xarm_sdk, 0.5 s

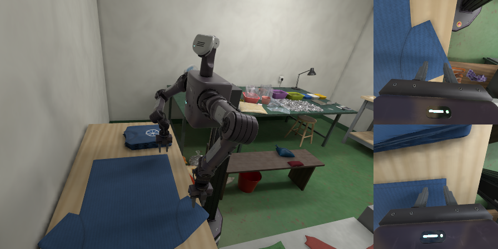R 248 -117 53, 0 0 -100, -100 -2 0, 39. L 134 363 53, 1 0 -100, -100 -2 -1, 39. Base. Camera 422 980 852, -25 -85 -46, -97 24 9
right.set_servo_cartesian([248.3, -117.1, 52.7, 179.9, -0.1, -88.8])
right.set_gripper_position(302)
left.set_servo_cartesian([133.9, 363.1, 52.6, -179.7, 0.1, -88.8])
left.set_gripper_position(302)
base.move(0.0, 0.0, 0.0)

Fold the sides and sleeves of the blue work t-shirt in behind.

right.set_servo_cartesian([245.8, -117.8, 27.1, 179.9, -0.2, -88.8])
left.set_servo_cartesian([133.2, 368.5, 27.3, -180.2, -0.2, -88.8])
base.move(0.1, 0.1, 0.0)
